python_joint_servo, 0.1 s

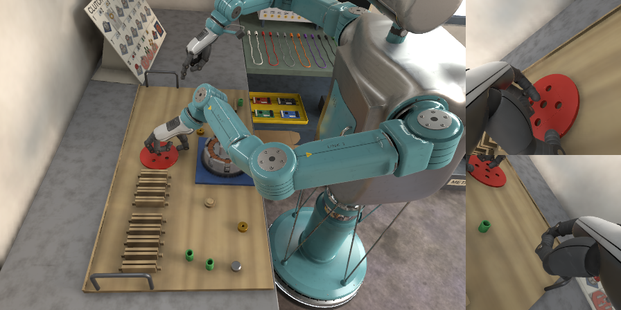R joints 95 65 -83 110 76 -58 23, 537 -270 969, 0 1 -100, 90 43 0, 0, tips 33 78 95, 29 110 122, 5 40 64. L joints 82 8 -84 77 32 -83 86, 618 18 872, 7 -3 -100, -96 -26 -6, 31, tips 16 -15 107, 16 -78 108, 6 -43 74. Torso joints 261. Base. Camera 508 676 1552, -8 -69 -72, -100 4 8
right.servo_j([1.653, 1.143, -1.453, 1.919, 1.321, -1.011, 0.397])
right.gripper.move(0.000)
right.move_thumb(0.033, 0.078, 0.095)
right.move_index(0.029, 0.110, 0.122)
right.move_middle(0.005, 0.040, 0.064)
left.servo_j([1.430, 0.148, -1.462, 1.342, 0.562, -1.446, 1.506])
left.gripper.move(0.031)
left.move_thumb(0.016, -0.015, 0.107)
left.move_index(0.016, -0.078, 0.108)
left.move_middle(0.006, -0.043, 0.074)
torso.move(0.261)
base.move(0.000, 0.000, 0.000)

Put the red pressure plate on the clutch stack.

right.move_thumb(0.033, 0.079, 0.095)
right.move_index(0.029, 0.109, 0.122)
left.servo_j([1.406, 0.147, -1.470, 1.357, 0.531, -1.455, 1.552])
left.gripper.move(0.030)
left.move_middle(0.006, -0.044, 0.075)
